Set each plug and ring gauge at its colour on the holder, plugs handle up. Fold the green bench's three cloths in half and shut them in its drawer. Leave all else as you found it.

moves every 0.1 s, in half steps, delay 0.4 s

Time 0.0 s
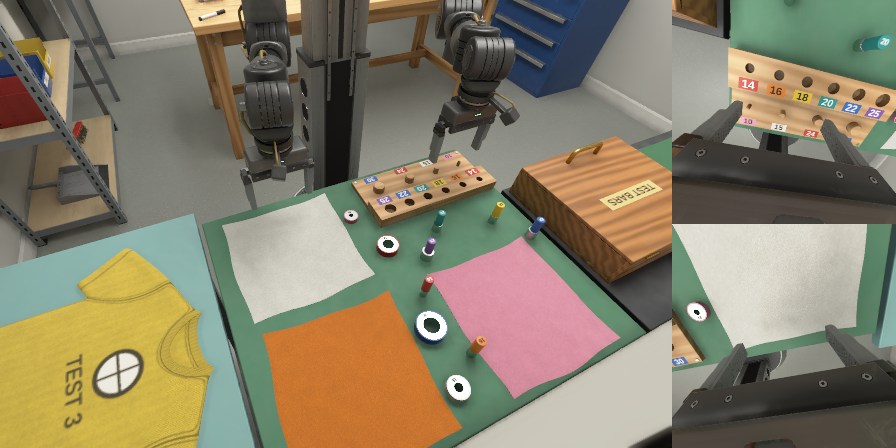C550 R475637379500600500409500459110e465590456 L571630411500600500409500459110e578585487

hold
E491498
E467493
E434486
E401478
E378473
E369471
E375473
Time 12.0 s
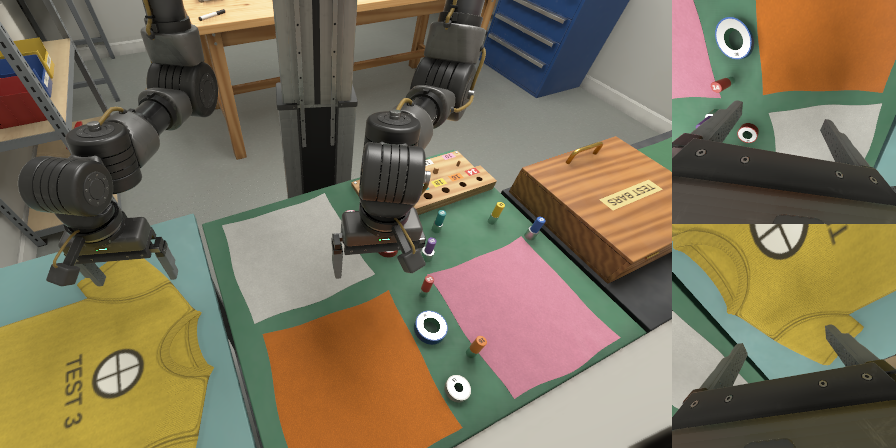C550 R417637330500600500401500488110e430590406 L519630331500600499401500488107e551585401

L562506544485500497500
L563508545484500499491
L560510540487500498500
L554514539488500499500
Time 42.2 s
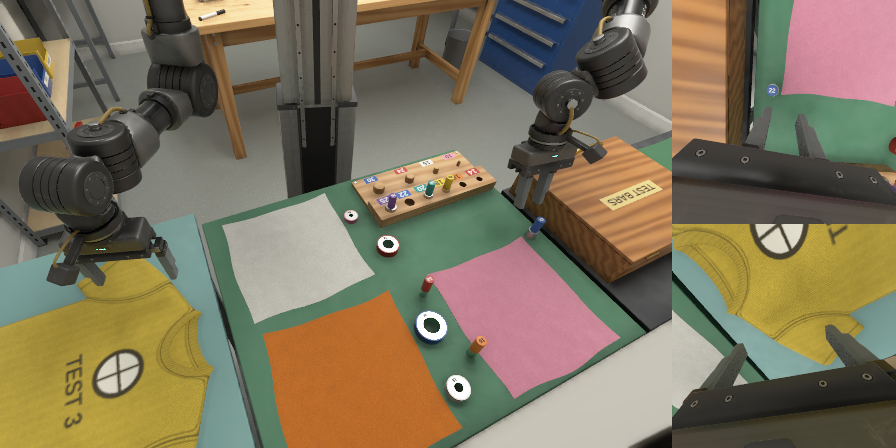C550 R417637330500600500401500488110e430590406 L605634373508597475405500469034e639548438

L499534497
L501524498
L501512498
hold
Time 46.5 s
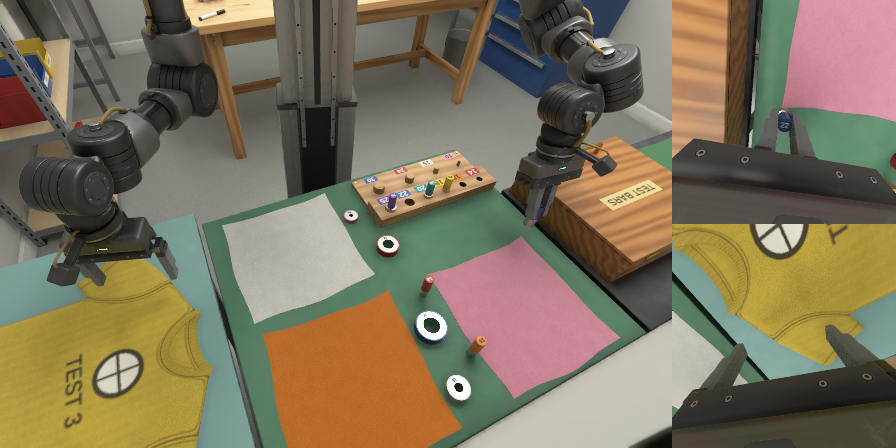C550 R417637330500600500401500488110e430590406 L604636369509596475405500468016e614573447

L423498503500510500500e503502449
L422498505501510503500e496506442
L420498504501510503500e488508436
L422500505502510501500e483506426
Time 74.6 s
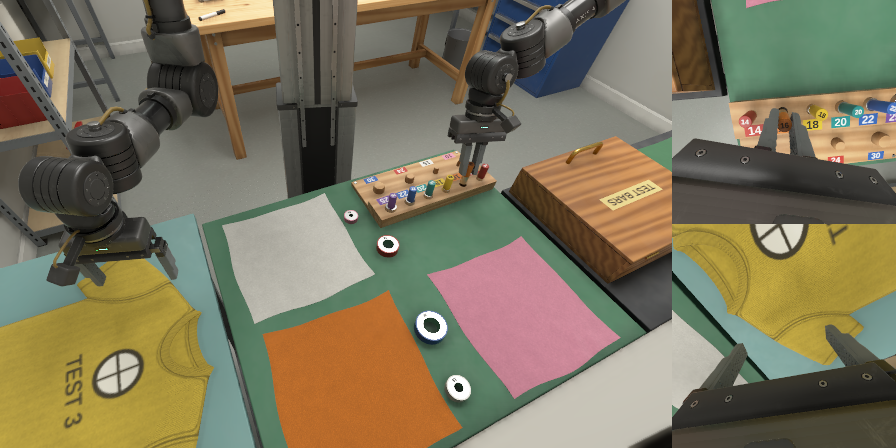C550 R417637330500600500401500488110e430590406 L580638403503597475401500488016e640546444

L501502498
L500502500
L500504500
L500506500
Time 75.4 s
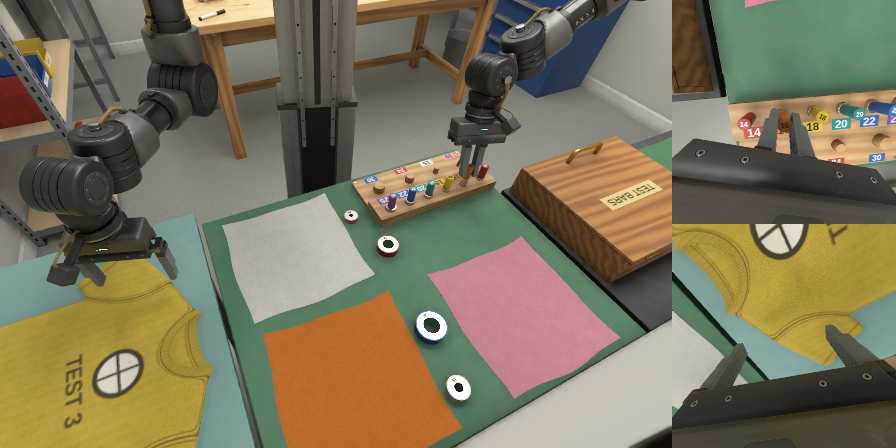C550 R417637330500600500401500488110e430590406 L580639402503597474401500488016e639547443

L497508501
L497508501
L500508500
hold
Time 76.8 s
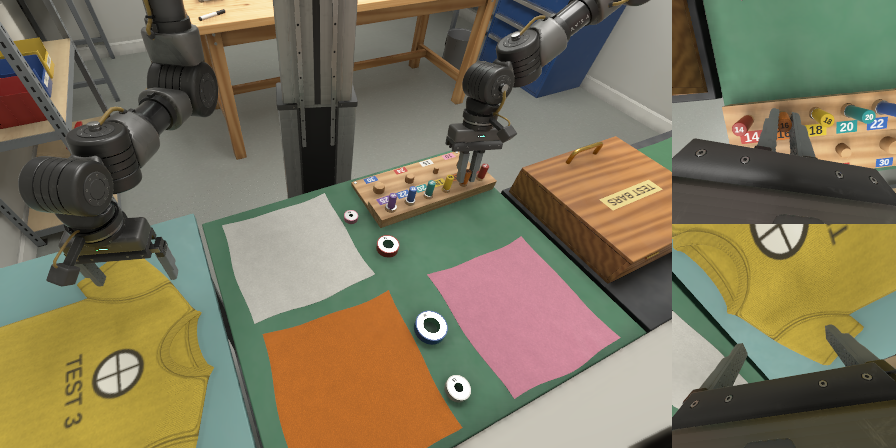C550 R417637330500600500401500488110e430590406 L580643402503597474401500489017e638549444

hold
L500484500
L499470497e513484492
L501456491e517476485
L499452480500498500505e518476474
L500464457e515484450
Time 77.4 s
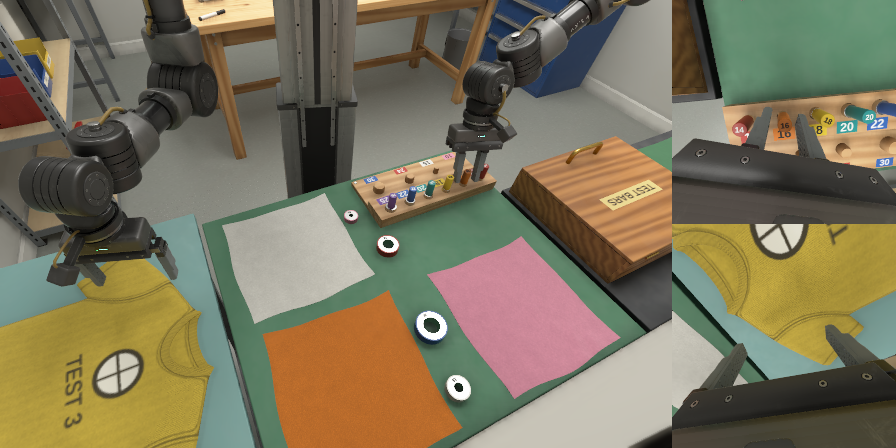C550 R417637330500600500401500488110e430590406 L580643402503597474401500489034e638549444

L502482433500500500510e505498421
L505492418e494508409
L504500416e485514412
L496504417e476522418
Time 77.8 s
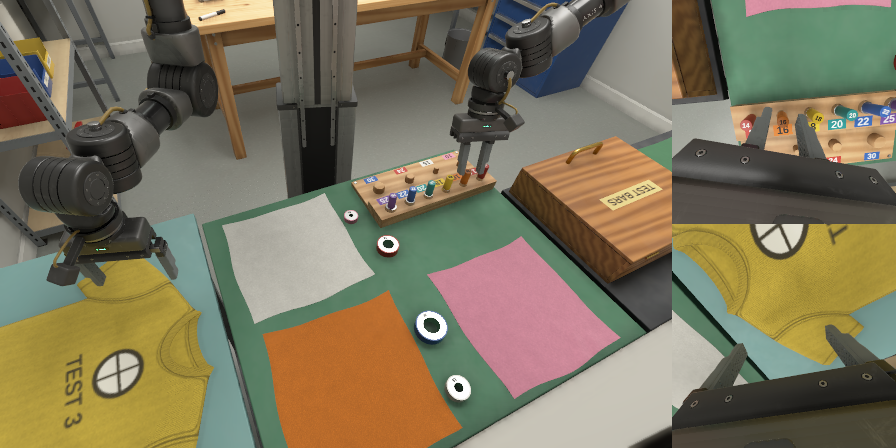C550 R417637330500600500401500488110e430590406 L580634400503597474401500489034e641544441

L486506418500500500503e467526420
L477506419e462530424
L473508419e457530428
L471508418e455526431
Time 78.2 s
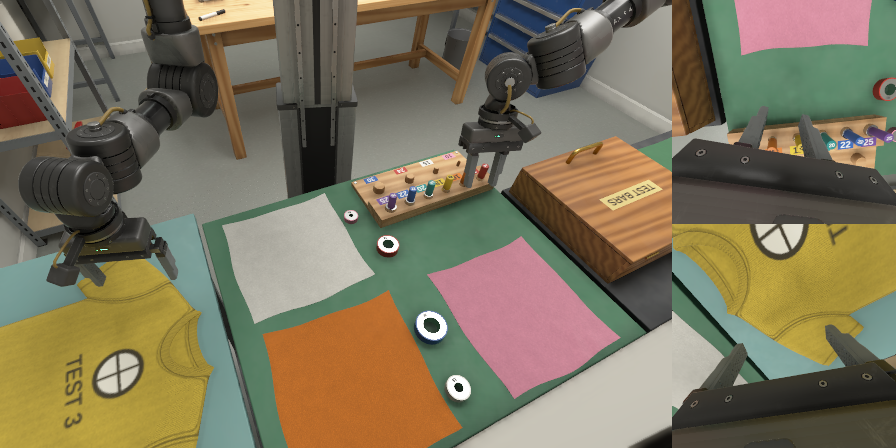C550 R417637330500600500401500488110e430590406 L580632384503596474401500489044e641545424

L472510420501500498503
L473508422
L472508423
L473508422500500500500
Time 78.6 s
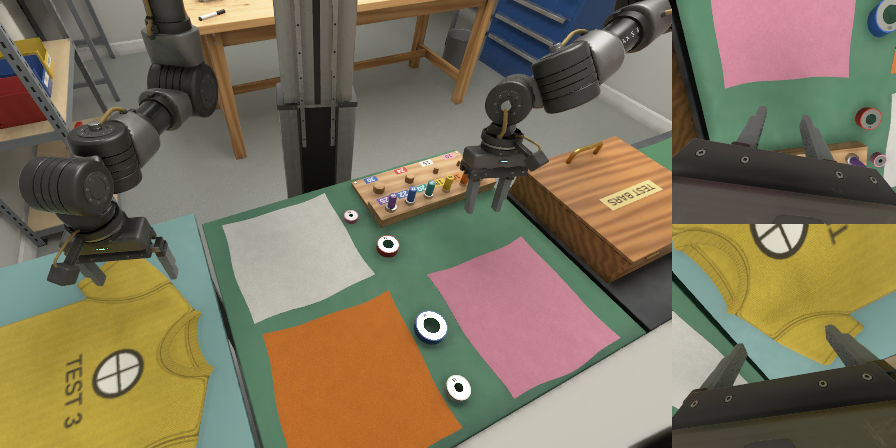C550 R417637330500600500401500488110e430591406 L576633365503596474401500489047e632552405

L472508420
L473508419
L472508420500500500504
L472508420e454498447
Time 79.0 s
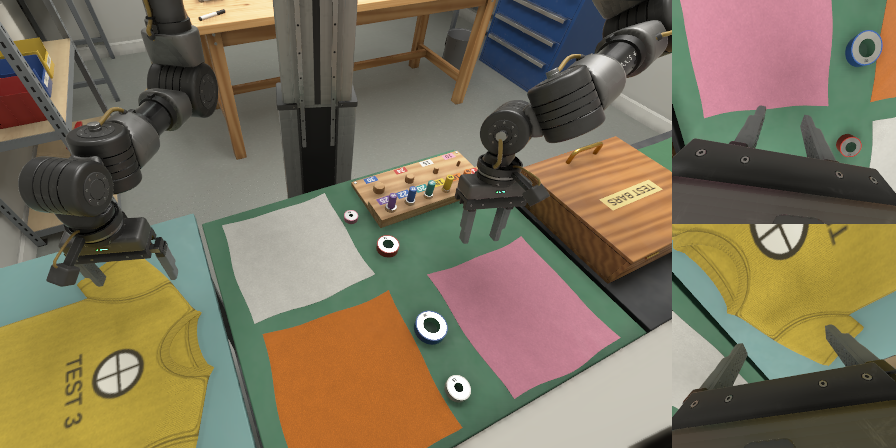C550 R417637330500600500401500488110e430591406 L571635350503597474401500489050e625555396

L472506420499500502505e451494447
L473506422e450494452
L472508420e446494451
L473508422
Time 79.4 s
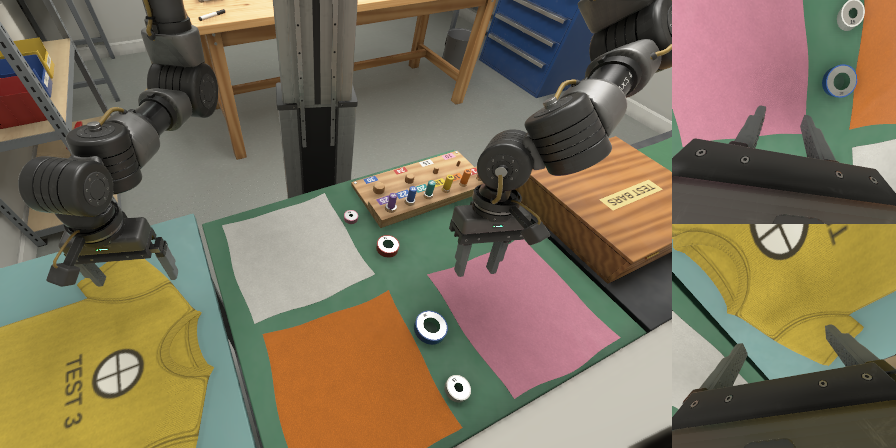C550 R417637330500600500401500488110e430591406 L565637333503597474401500489050e615557385

L473506422498500499500
L472506420498500499503
L472510423
L477520431
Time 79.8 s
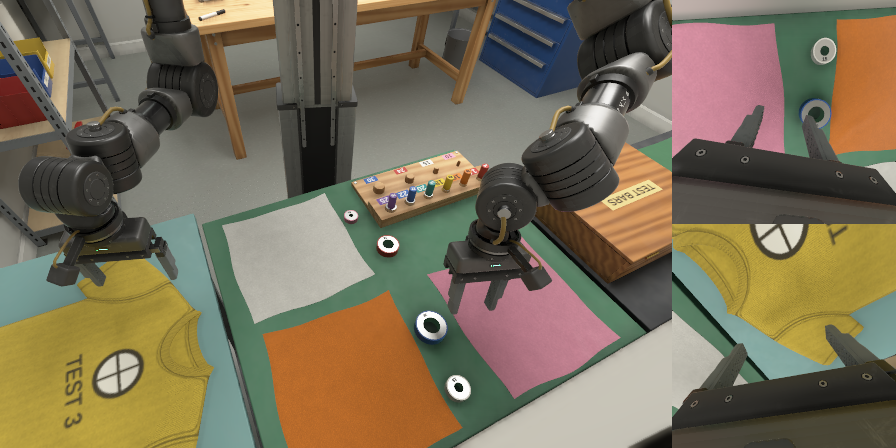C550 R417637330500600500401500488110e430590406 L560639316502597475401499489055e604556374

L483532443
L491540463
L499540480
L502534489
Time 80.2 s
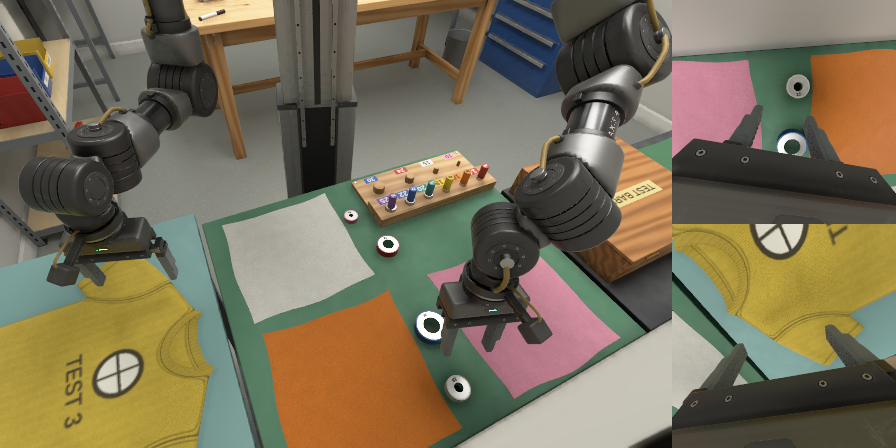C550 R417637330500600500401500488110e430590406 L554641299503597474401500489058e590553363

L502524494
L502512497
hold
hold
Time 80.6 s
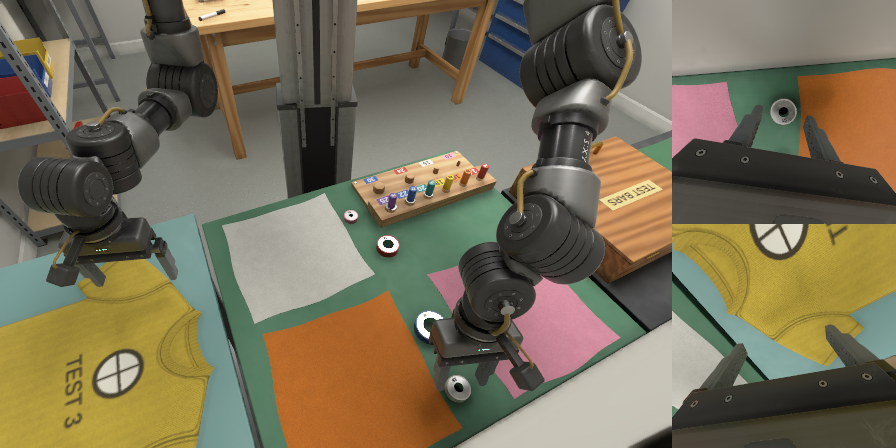C550 R417637330500600500401500488110e430590406 L552649290503597474401500489058e574553358

hold
L500500500500500500494
hold
L500500500500500500494
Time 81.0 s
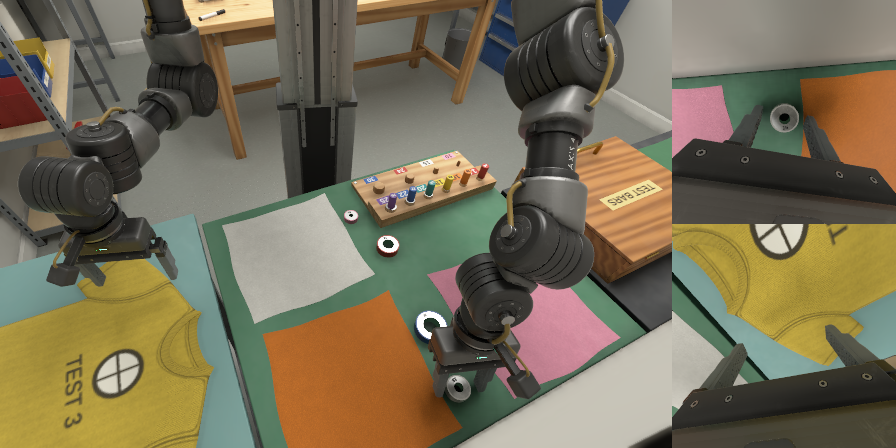C550 R417637330500600500401500488110e430590406 L552652289503596474401500489058e572553358

L500500500500500500494
hold
L500500500500500500494
hold
L500498500500500500494
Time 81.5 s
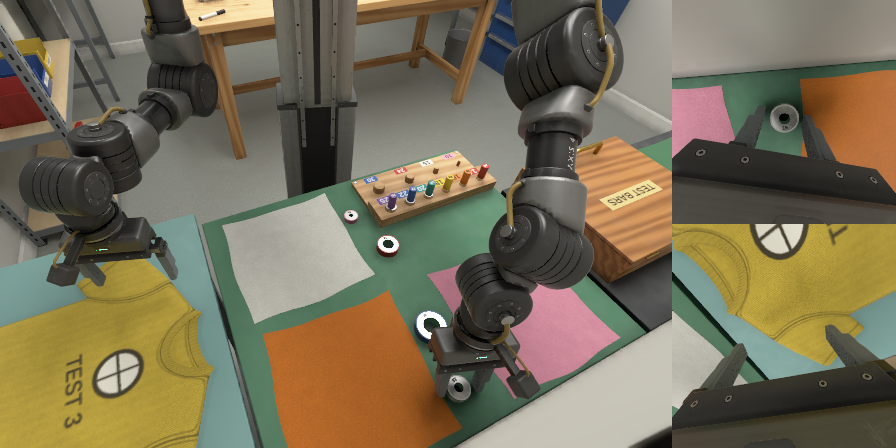C550 R417637330500600500401500488110e430590406 L552652289503596474401500489051e572553358

hold
L500500500500500500494
hold
hold
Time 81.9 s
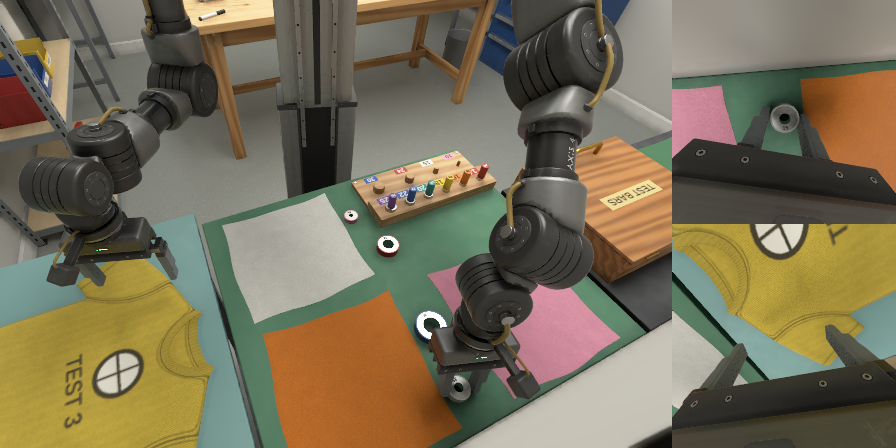C550 R417637330500600500401500488110e430590406 L552652289503596474401500489040e572553358

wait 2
L499484504
L500468507
L502454511
L503446517e554486503
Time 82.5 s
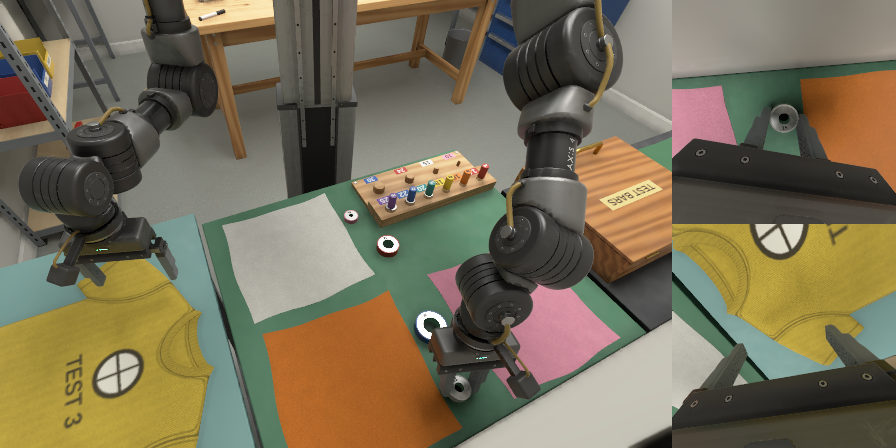C550 R417637330500600500401500488110e430590406 L552652289503597474401500489036e571553358

L510452536
L515464556
L521480572
L526488576
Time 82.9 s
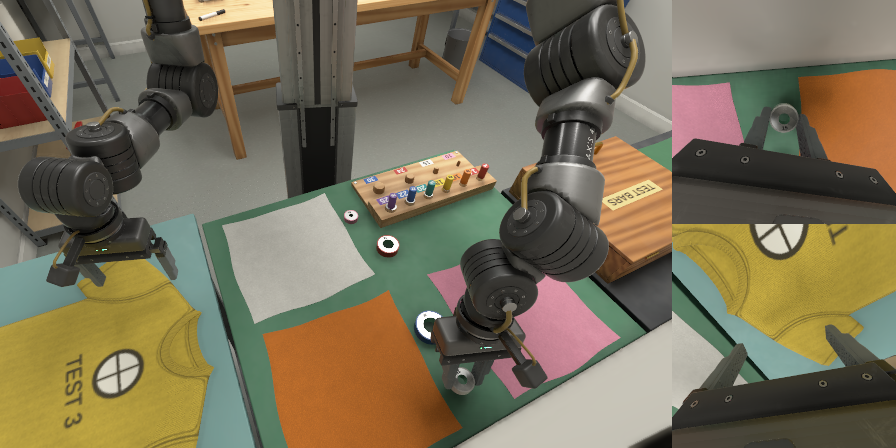C550 R417637330500600500401500488110e430590406 L552645291503596474401500489036e579553359

L528494580
L528494580e559510545
L525494577e554506541
L525494577e550504544
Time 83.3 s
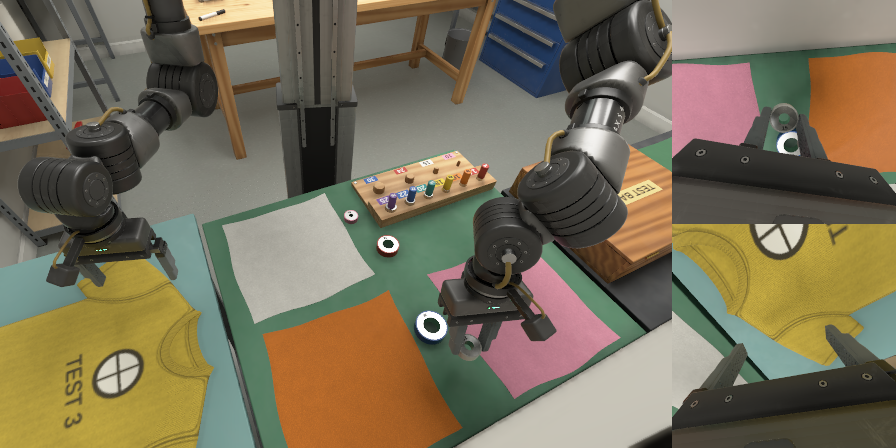C550 R417637330500600500401500488110e430590406 L556638305503596473401500489036e597554367

L524494579
L526492576
L526494576
L527494578
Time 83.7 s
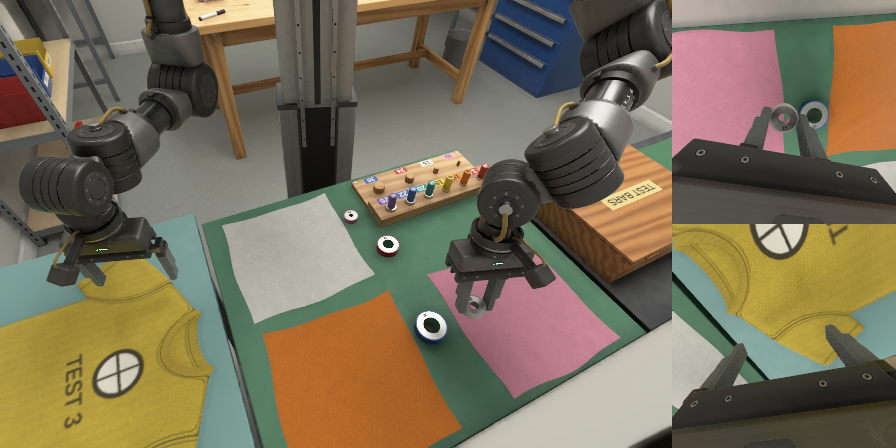C550 R417637330500600500401500488110e430590406 L561636319503596474401500489036e606555374

L525492577
L528492577
L526494576
L527494578e539486546
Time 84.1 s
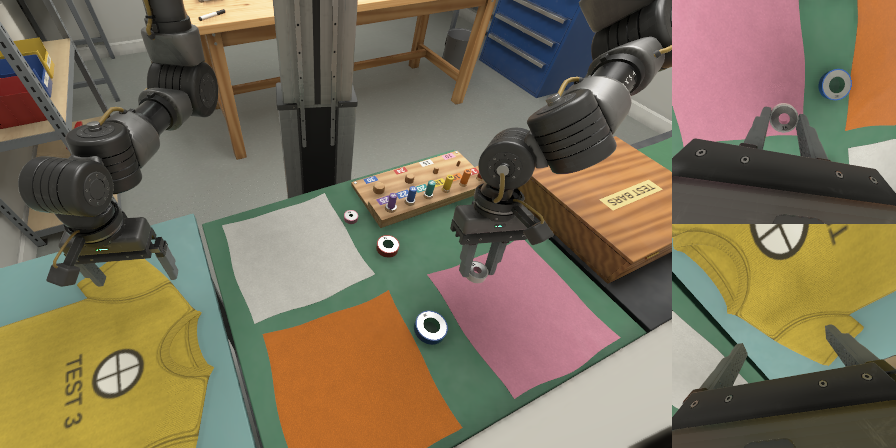C550 R417637330500600500401500488110e430590406 L567635338503596474401500489036e618556388

L525492577e541482547
L526492576500498500500
L525492577
L525492577
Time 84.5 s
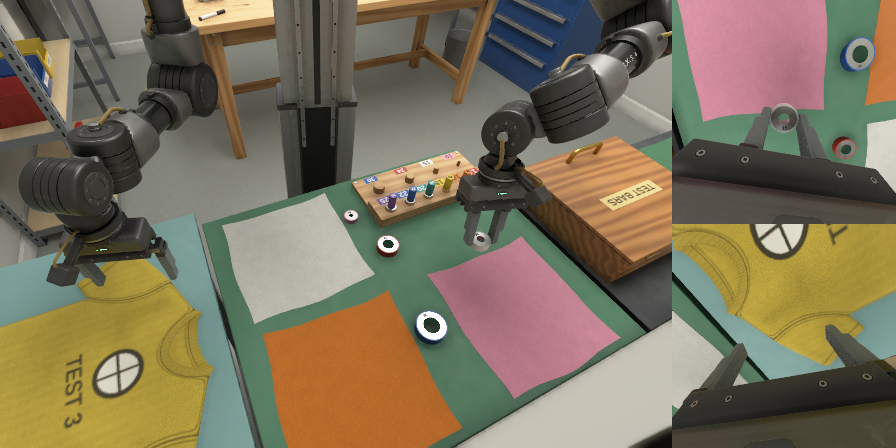C550 R417637330500600500401500488110e430590406 L572633352503596474401500489036e625555396

L522492578
L518494577
L502496579
L486498578
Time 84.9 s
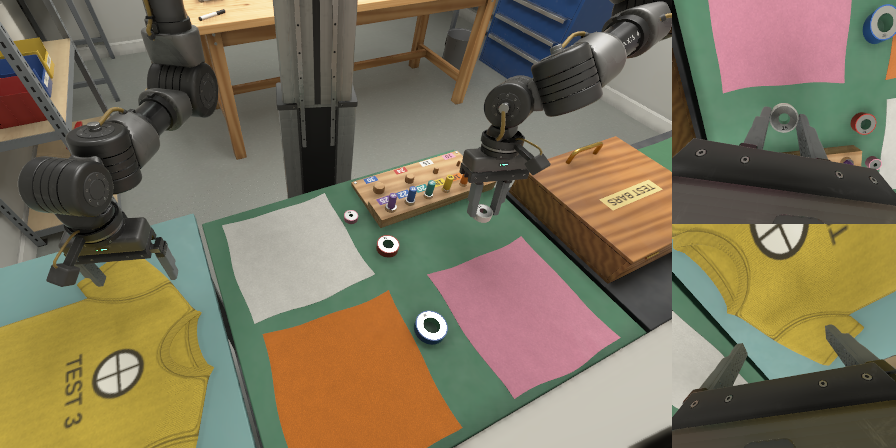C550 R417637330500600500401500488110e430590406 L578631370503596474401500488036e635550411

L477500574
L473500569
L474500560e490512604
L479498549499502502500e475520623
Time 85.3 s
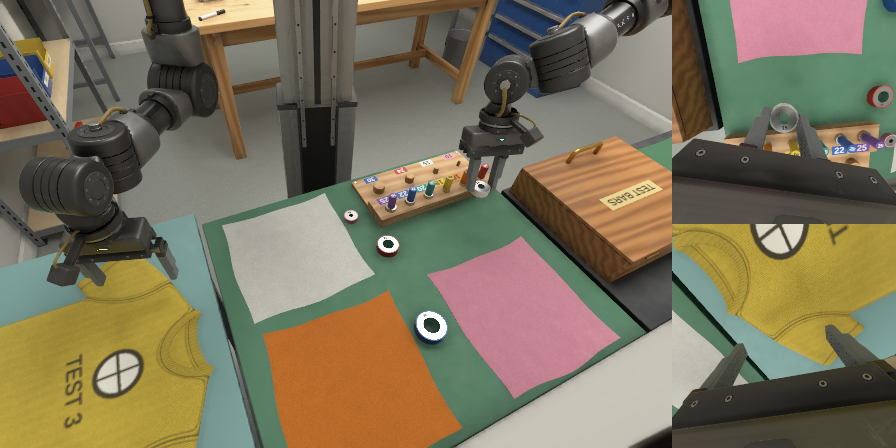C550 R417637330500600500401500488110e430590406 L579631385503597474401500488036e639547421

L482498541e451532643
L485498540e419544662
L489500545
L490504554499498497500
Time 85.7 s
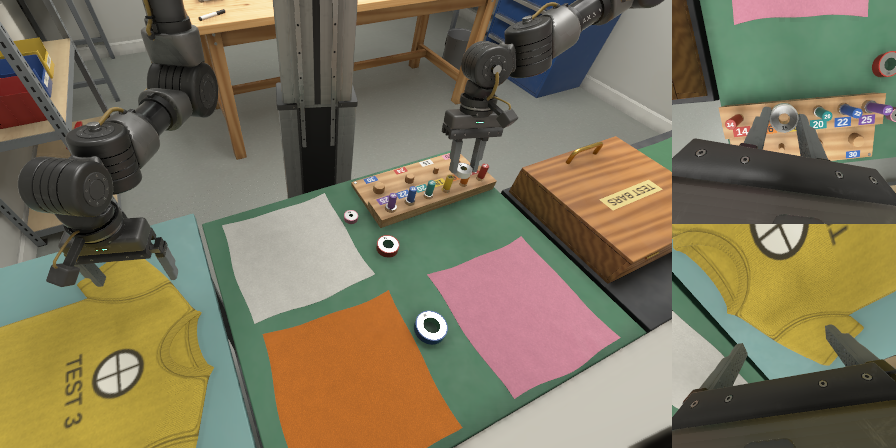C550 R417637330500600500401500488110e430590406 L573631400502597475401499489036e637550444

L491522549
L492544540
L493552524
L494548513
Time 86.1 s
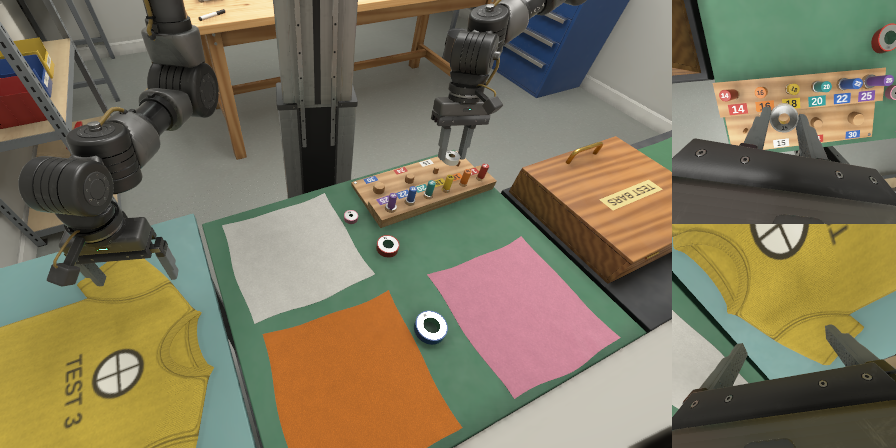C550 R417637330500600500401500488110e430591406 L569631409501597475401498489036e625556468

L497536505500500500500
L495524504
L495514504
hold
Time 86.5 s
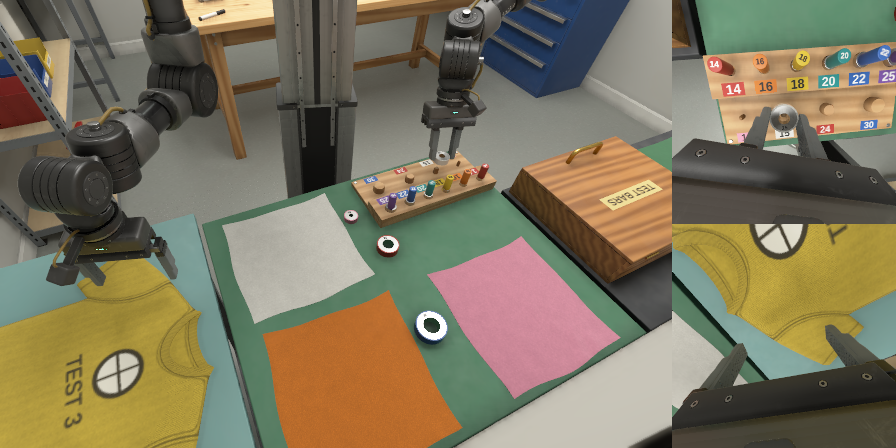C550 R417637330500600500401500488110e430590406 L567640417503597475401500488036e614558481

hold
L503500499
L504500498
L501502498
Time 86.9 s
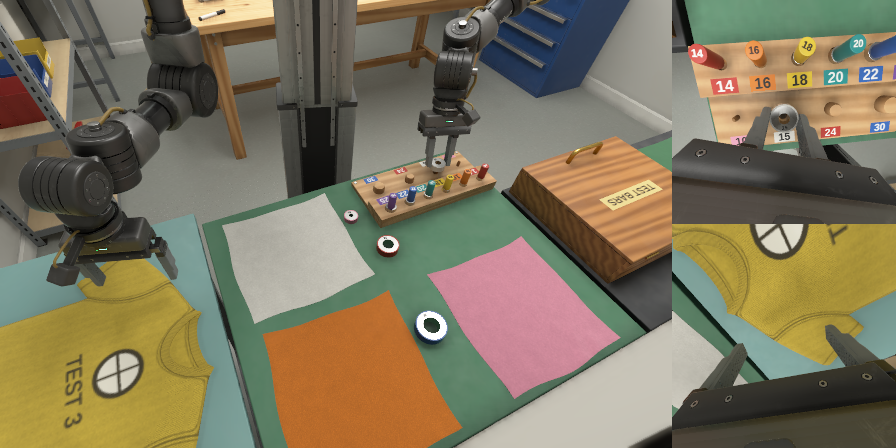C550 R417637330500600500401500488110e430590406 L567644418503597474401500488036e613559480

L500504500
L500504500
L500504500
L500506500
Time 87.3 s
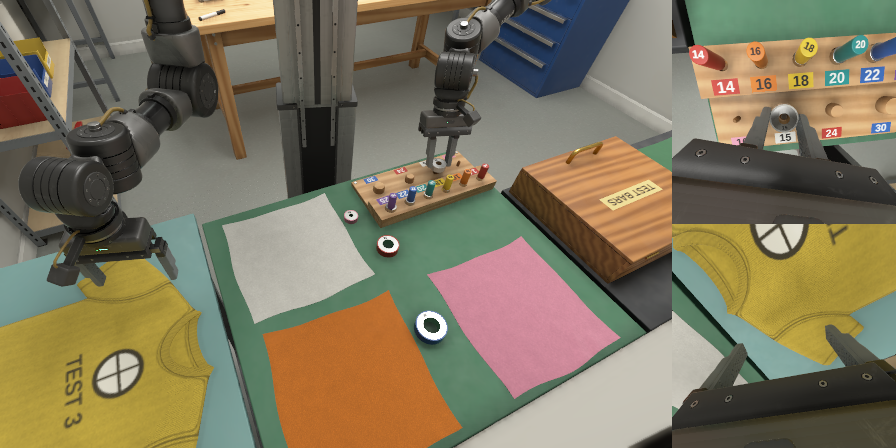C550 R417637330500600500401500488110e430590406 L567645417503597475401500488036e614559479

L500508500
L500510500
L500510500
L500510500
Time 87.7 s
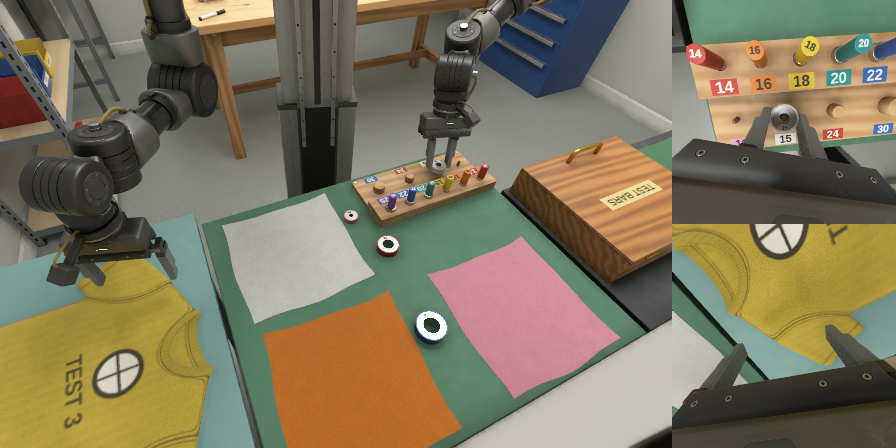C550 R417637330500600500401500488110e430590406 L567646417503597475401500488036e614559479

L500508500
hold
hold
hold
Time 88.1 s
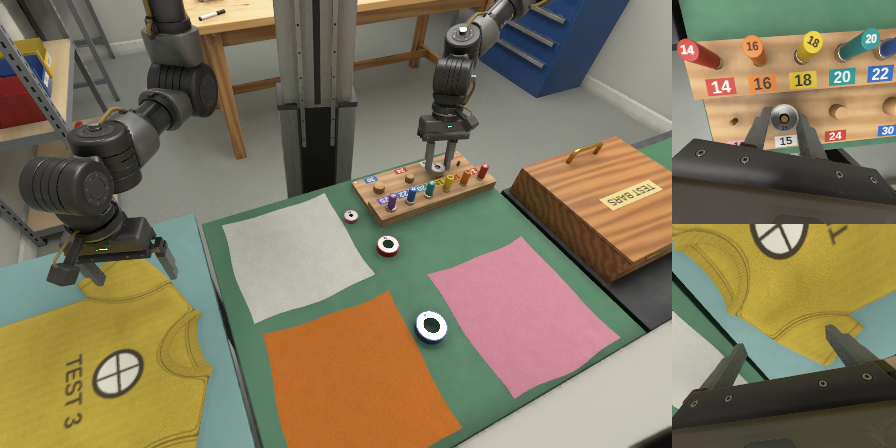C550 R417637330500600500401500488110e430590406 L567648417503597475401500488036e614560478

L500500500500500500513
hold
hold
hold
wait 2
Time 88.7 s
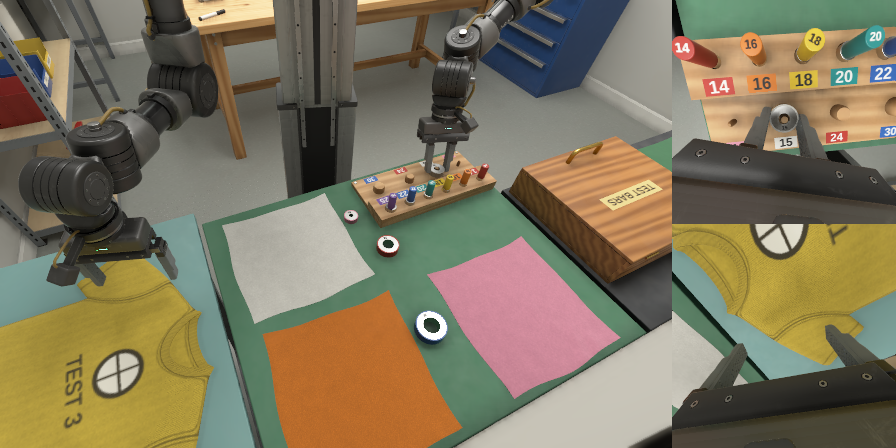C550 R417637330500600500401500488110e430590406 L567649417503597475401500488036e613560478

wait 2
L500486500
L497472501
L489460498
L478458493498502499500
L460472485500504500500
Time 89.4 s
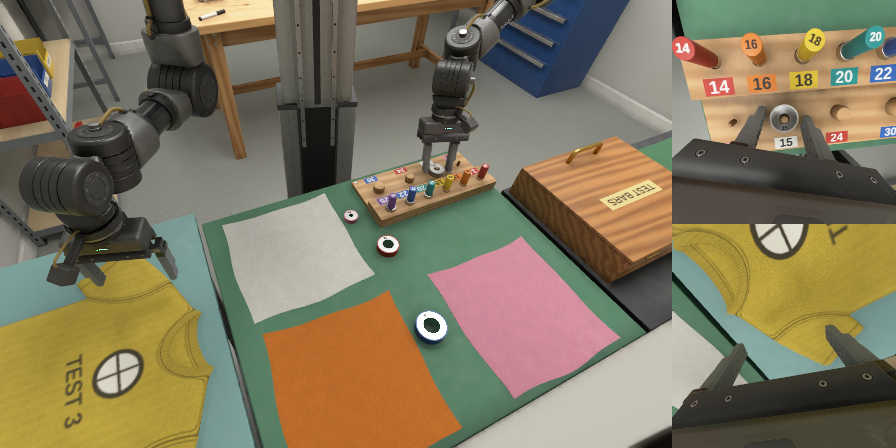C550 R417637330500600500401500488110e430590406 L567649417503597475401500488049e614560478

L444490476500506500497
L435502471498506499500
L435504471499506497500e382556502
L437504472501506498500e387548491
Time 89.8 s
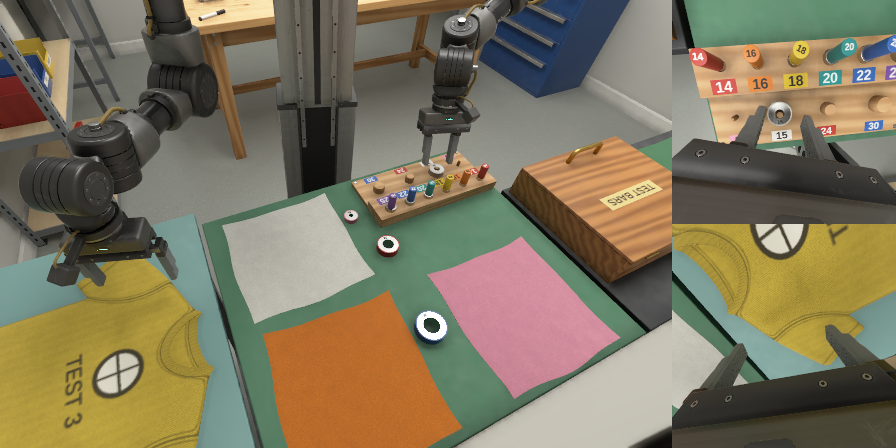C550 R417637330500600500401500488110e430590406 L565641417503597474401500489049e611560481

L435504471500508500500e388542487
L435504471500508500500e390536484
L435504471500506500500e386526486
L434504470500506500500e375512492
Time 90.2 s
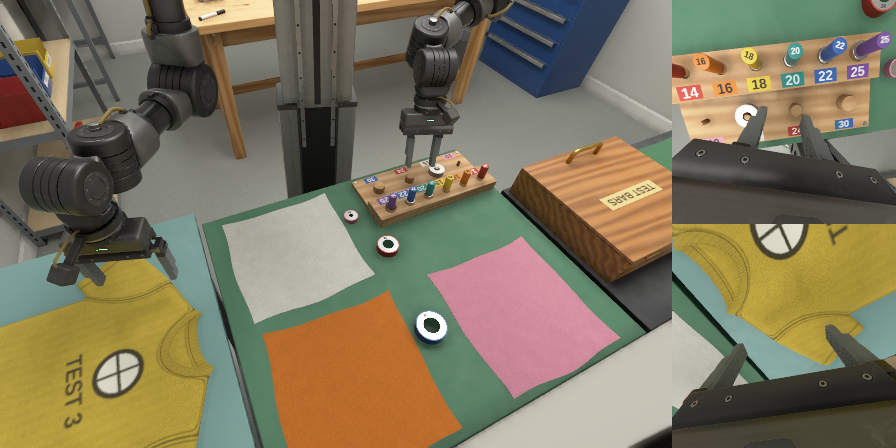C550 R417637330500600500401500488110e430590406 L552640411502597474400500493046e590571483

L435504471499506497497e374502494
L436504473499506497500e387498489
L437502472500508500500e408498479
L440502467e437508465
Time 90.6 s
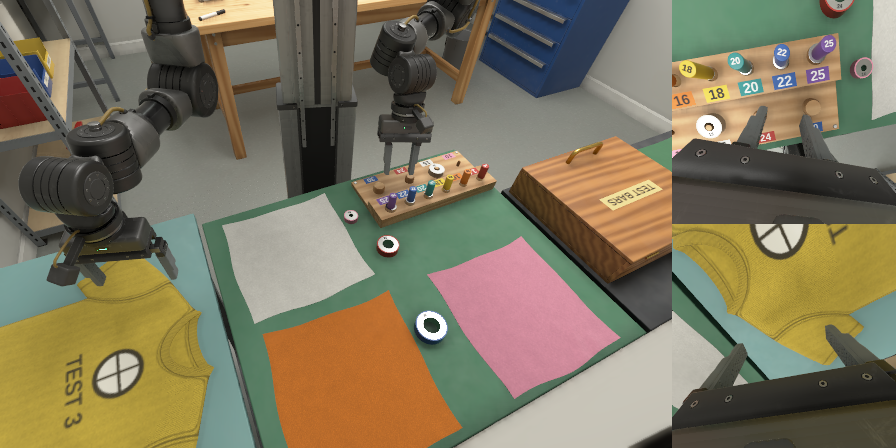C550 R417637330500600500401500488110e430590406 L539641405500597474400499498046e567578480

L443500459500504500500e468522444
L453500449500504500500e488532424
L464502442e502534415
L472510442e509530422
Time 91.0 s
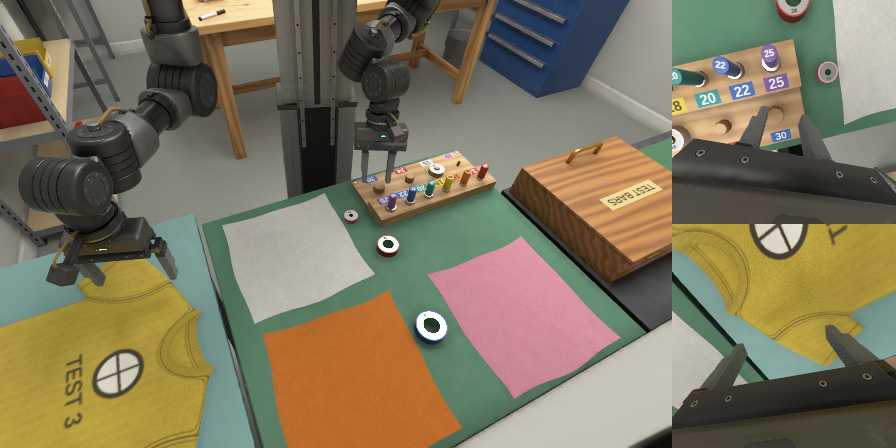C550 R417637330500600500401500488110e430590406 L524642398499597474400500504043e541579475

L478522451e508520442
L488534468
L496538485
L502532494
